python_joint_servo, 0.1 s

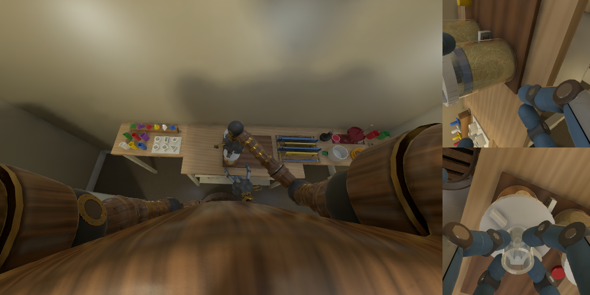R joints 81 19 -116 109 17 -100 68, 466 -109 207, 0 0 -100, 87 -49 0, 30, tips 0 -22 178, 24 -1 178, 0 27 178, -24 0 179. L joints 28 5 -123 77 -44 -89 155, 308 -135 107, 76 11 -64, -34 -77 -54, 97, tips 0 17 179, 100 0 179, 0 -100 179, -17 0 179. Torso joints 730. Camera 92 -7 1131, 40 -3 -92, -8 -100 0
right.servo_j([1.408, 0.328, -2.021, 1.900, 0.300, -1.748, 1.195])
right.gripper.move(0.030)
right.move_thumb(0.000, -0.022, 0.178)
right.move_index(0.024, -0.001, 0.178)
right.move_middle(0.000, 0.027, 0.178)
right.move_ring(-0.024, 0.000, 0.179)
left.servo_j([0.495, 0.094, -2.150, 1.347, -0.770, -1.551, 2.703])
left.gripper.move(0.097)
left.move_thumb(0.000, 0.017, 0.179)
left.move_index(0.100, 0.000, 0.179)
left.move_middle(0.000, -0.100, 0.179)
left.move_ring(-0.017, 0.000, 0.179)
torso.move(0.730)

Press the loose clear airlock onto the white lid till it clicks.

right.servo_j([1.408, 0.328, -2.020, 1.901, 0.300, -1.749, 1.194])
right.gripper.move(0.018)
right.move_thumb(0.000, -0.023, 0.178)
right.move_index(0.025, -0.001, 0.179)
right.move_ring(-0.025, 0.000, 0.180)
left.move_middle(0.000, -0.101, 0.178)
